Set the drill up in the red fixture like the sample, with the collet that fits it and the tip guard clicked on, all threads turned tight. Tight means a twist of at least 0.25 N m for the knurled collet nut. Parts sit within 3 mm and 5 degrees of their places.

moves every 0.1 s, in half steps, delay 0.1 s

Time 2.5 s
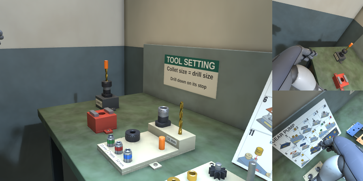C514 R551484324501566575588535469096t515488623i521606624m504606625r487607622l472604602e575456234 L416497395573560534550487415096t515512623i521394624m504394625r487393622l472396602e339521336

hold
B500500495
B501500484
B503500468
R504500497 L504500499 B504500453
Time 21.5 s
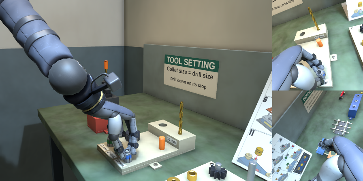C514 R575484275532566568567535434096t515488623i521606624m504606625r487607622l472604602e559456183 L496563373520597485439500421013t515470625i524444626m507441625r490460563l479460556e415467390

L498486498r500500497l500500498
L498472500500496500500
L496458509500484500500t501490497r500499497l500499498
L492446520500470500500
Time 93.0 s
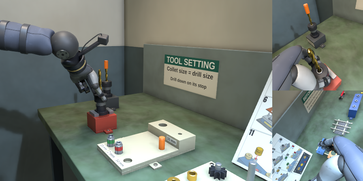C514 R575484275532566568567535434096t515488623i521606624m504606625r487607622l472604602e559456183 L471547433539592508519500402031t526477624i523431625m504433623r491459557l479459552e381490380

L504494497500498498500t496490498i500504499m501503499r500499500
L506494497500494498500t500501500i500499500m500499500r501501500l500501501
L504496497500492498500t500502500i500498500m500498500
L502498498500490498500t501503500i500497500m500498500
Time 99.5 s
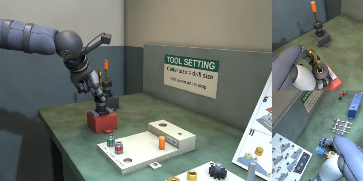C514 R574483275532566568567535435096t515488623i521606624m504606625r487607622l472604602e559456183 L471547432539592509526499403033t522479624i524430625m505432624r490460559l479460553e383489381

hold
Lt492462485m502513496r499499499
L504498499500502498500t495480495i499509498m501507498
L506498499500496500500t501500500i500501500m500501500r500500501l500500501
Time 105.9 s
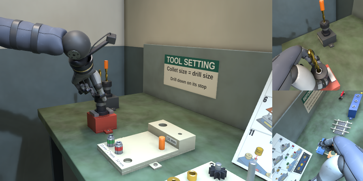C514 R574484275532566568567535434096t515488623i521606624m504606625r487607622l472604602e559456183 L472547432537592515539499408033t520479625i523431625m506431624r490460559l479460553e386489383

L502496500502520498500t494462485l500499498
Lt491462485m501513496r500499499
hold
L504496499498502498500t496471491i499513497m501509497
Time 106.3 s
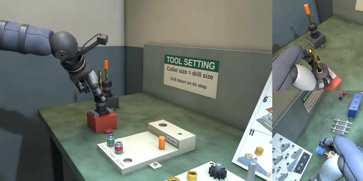C514 R574484275532566568567535434096t515488623i521606624m504606625r487607622l472604602e559456183 L471547433539592508519501402032t524479625i523430625m505432624r490459557l478459551e381490379

L504496499498498498500t496490498i500504499m500503499
L506496499500496498500t500501500i500499500m500499500r500501500
L506496499500494498500t500502500i500498500m500498500
L502498498500490498500t501503500i500497500m500497500
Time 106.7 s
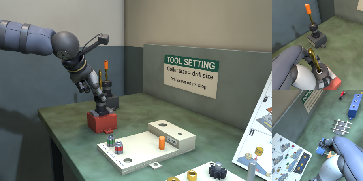C514 R574484275532566568567535434096t515488623i521606624m504606625r487607622l472604602e559456183 L472547433539592509522500402034t524480625i523429625m505431624r490459556l478459551e382490380

L500500498500488500500t501504500i500496500m500496500
L500500498500484500500t496507500i500493500m501491501r500500503l501502502
L502500498498454500500t493504500i500495500r500501504l500502505
L501502496498426500500t493502499m501496501r500500507l500501504
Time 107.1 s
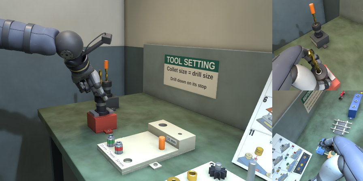C514 R574484274532566568567535434096t515488623i521606624m504606625r487607622l472604602e559456183 L472546432538591515536500407047t523486625i523423625m505423624r491460558l479460552e387490383

L503500495500444502500t495499499l500501503
Lr500500503l500500502
L498500500500496500500t498499500r499500502
Li500499500r499500502l500500502
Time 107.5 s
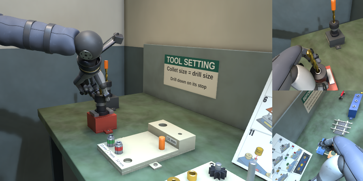C514 R575484275532566568567535434096t515488623i521606624m504606625r487607622l472604602e559456183 L472546432531592526563500422049t516485624i523422625m506421625r491460564l478461556e395490387

Lt499496500i500504500m500504500l501500503
L502500500t499488500i500512500m500512500
Lr500500501
Lt500499500i500503500m500503500
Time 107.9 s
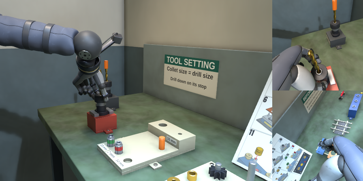C514 R574484275532566568567535434096t515488623i521606624m504606625r487607622l472604602e559456183 L472546432531591525563500422041t515482624i523426625m506426625r490460566l479461559e395490387

Lt501491498i500500499m500502498r500500499l500500499
Lt502476494i499507498m500509496r500500497l500500498
L500500498500494500500t504463487i498515495m500515493l500500497
Re500500500 L502500498500468500500t503465488m500516494r500500497e539492515
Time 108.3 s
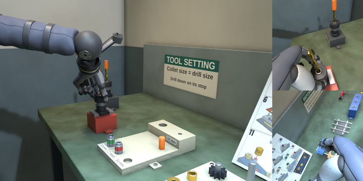C514 R574484275532566568567535434096t515488623i521606624m504606625r487607622l472604602e559456183 L472546432531591525563500422035t515479624i524429625m506428625r490460565l479461558e395490387

L502498498500450500500t503464487i498518495m499520493r500500497l501499498
L498498500500500500500l501499498
L494500503498568500500r500500497l501499498
L493500505500602500500t504464486l500500498
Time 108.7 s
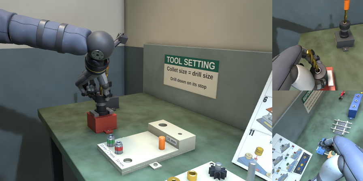C514 R575484275532566568567535434096t515488623i521606624m504606625r487607622l472604602e559456183 L473546432527592530574500433033t515477624i524430625m505428625r490460562l479460555e400489389

L495500505502600498500m501518493r500499497l500500498
L499498504502564498500
L502496500502526500500t494462485m501514495r500499498l500499498
hold
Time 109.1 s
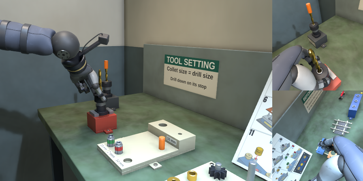C514 R574484275532566568567535434096t515488623i521606624m504606625r487607622l472604602e559456183 L471547433539592508521500402032t524479624i523431625m505432623r490459559l479460553e382490380

Lt490462485m500513496r500499498
hold
L504496497500500498500t494480495i500508498m501507498r500499500
L504496497500496498500t501500500i500501500m501500500r500501501
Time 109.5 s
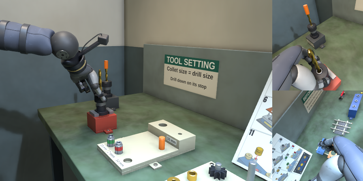C514 R574484275532566568567535434096t515488623i521606624m504606625r487607622l472604602e559456183 L472547433539592508519501402032t523478624i523431625m504432624r490459557l478459552e381490380

L502496498500492498500t501502500i500499500m501499500
L502498498500492498500t501503500i500498500m500498500
L500498498498490500500t501503500i500496500m500497500
L500500498498490500500t498507499i500492500m500492500r500500502l500501501
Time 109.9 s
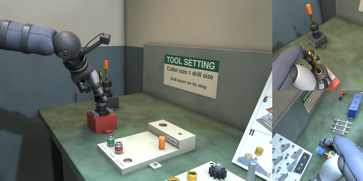C514 R575484275532566568567535434096t515488623i521606624m504606625r487607622l472604602e559456183 L472546433539591511525501403036t524481625i523429625m505430624r490459558l478459552e383490381

L502502498500468500500t495505500m501491501r500500504l501503503
L501502496500434500500t493503500m501494501r500501504l500502505
L503500495500432500500t494500500m501499501r500500506
L504500497500462502500t496499500i501500500l500500503
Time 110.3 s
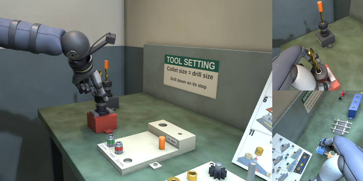C514 R574484274532566568567535434096t515488623i521606624m504606625r487607622l472604602e559456183 L472546432534591522555500417050t519487624i523421625m506421625r490460562l478461555e393490387

hold
Lr500500502l501500502
Lt499499500m500499500
Ll500500502
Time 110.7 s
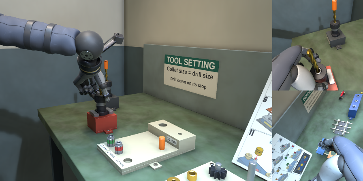C514 R575484275532566568567535434096t515488623i521606624m504606625r487607622l472604602e559456183 L472546432531592526564500423049t516486624i524421625m506422625r490460565l479461558e395490387

Lt499496500i500504500m500504500
L498500500t500488500i500512500m500512500
Lt500488500m500512500
L498498498498502498500t500499500i500501501m500501500
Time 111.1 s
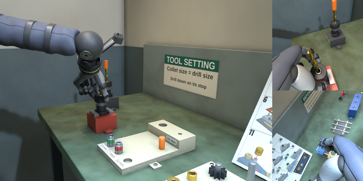C514 R575484275532566568567535434096t515488623i521606624m504606625r487607622l472604602e559456183 L472546432531592526563500423041t515482624i524426625m506426625r490460566l478461560e395490387

Lt501487497i499502499m500504497r500500498l501499499
L500500500500500500500t502472492i498509497m499511495r500500497l501500497
L500500500500492502500t503463486i498516495m499516493
L500500498500456500500t503465487r500500497l501500497e551492523
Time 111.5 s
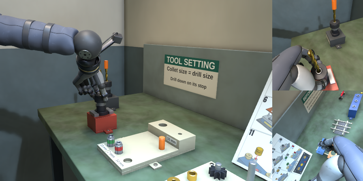C514 R575484275532566568567535434096t515488623i521606624m504606625r487607622l472604602e559456183 L472546432531592525563500423034t515478624i524429625m506428625r490460564l479461558e396490388

L502500498500430500500t503463486i498518495m500519493r500500497l501500497
L500500500500476502500t504464487
L496500503500540500500i497518495r500500497l500500498
L493498503500574498500r500500497l500500498
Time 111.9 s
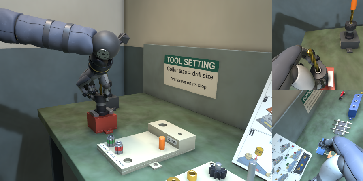C514 R575484275532566568567535434096t515488623i521606624m504606625r487607622l472604602e559456183 L472546432523592532582500442033t515477624i524430625m506428625r491460561l480461555e404489391

L493500503502582500500
L495500505502582500500
L499498504500576500500t499462485m500517494r499499498l500499499e427506457
L500496502500550498500
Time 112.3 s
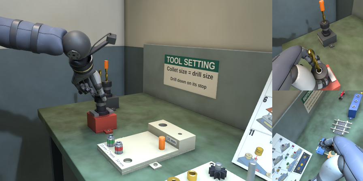C514 R574484275532566568567535434096t515488623i521606624m504606625r487607622l472604602e559456183 L472547432538592512532500405033t521478625i523430625m505431624r491460558l479461553e383489381

L500496500t495462485m500515495l500499499
L500496500502506498500
Lt494462485r500498499l500499499
hold
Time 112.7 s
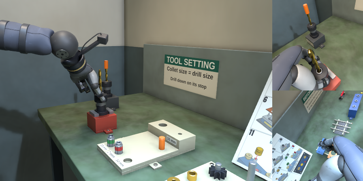C514 R574484275532566568567535434096t515488623i521606624m504606625r487607622l472604602e559456183 L472547433540592507519500402032t521478625i523431625m505431624r490460557l479460552e381490379

Lt493462485i499517495m501515496l500499499
hold
L500496498t492462485r500499499
L499494496
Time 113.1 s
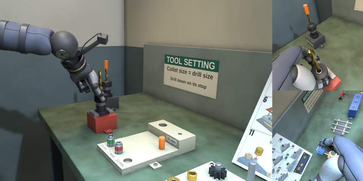C514 R575484275532566568567535434096t515488623i521606624m504606625r487607622l472604602e559456183 L472546433540591508519500402032t521478625i524431625m505431624r490458556l478459551e381490379

Lt491462485
hold
hold
L500496498500500500500t496472491i499512497m500512496
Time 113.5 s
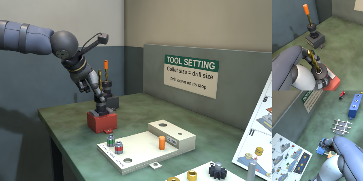C514 R575484275532566568567535434096t515488623i521606624m504606625r487607622l472604602e559456183 L472546432540591507519500402032t519478625i524431625m505430625r490457556l478459551e381490379

L500496498500496498500t497490498i500504499m500504499
L500496498500496498500t500501500i500499500m500499500
L500496498500498500500t500502500i500498500m500498500
L498496498500498500500t501503500i500497500m500497500
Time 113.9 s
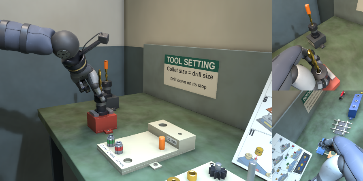C514 R575484275532566568567535434096t515488623i521606624m504606625r487607622l472604602e559456183 L472546432540591509522500402035t519479625i524430625m505429625r490457556l478459551e382490380

L498498498500492500500t501503500i500496500m500497500
L499502496500472500500t498507499i500492500m501493500r500502504l500501503
L501502496498452500500t497505499i500495500m501495500r500501503
L504500497498442500500t497502500i500497500r500502507l501502506
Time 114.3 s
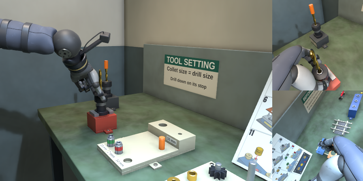C514 R574484274532566568567535434096t515488623i521606624m504606625r487607622l472604602e559456183 L472546432539591513532500405044t519484625i524425625m505425625r490458556l478459551e384490381

L504500497500446500500r500501504l501501503e561494533
L502500498500466502500t499499500l500500502
Lt499499500r500500502l500500502
L498502498500498500500
